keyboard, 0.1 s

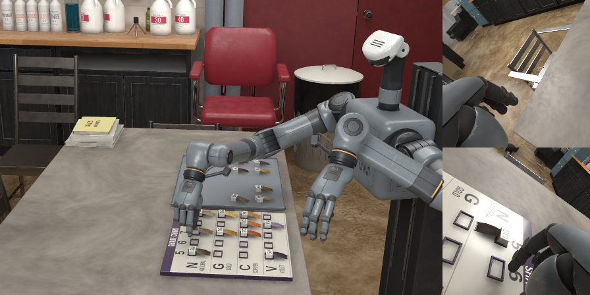R -70 827 1582, -2 100 -4, -33 -4 -94, 22, tips 17 20 123, 26 73 125, 6 44 74, -13 40 66. L 239 629 1243, 0 100 0, 54 0 84, 96, tips 17 13 122, 29 -106 123, 6 -107 125, -18 -107 121. Base. Camera 1633, 1 34 94, 100 -2 0

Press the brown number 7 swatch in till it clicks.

R> f3
